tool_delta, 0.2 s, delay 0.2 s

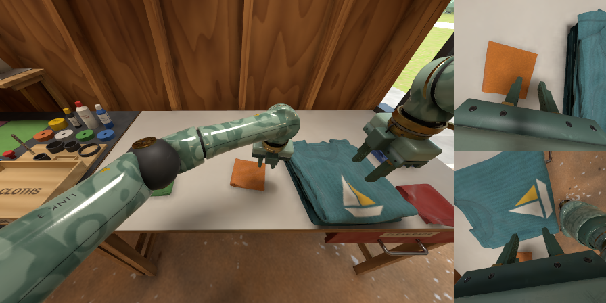R 335 294 260, -1 100 9, 0 9 -100, 48. L 135 411 377, 4 97 24, 99 0 -17, 33. Base. Head 0 43. Camera 1308, 0 68 73, 100 0 0

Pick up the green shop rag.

R500500500 L497459484502495498506 B500500500
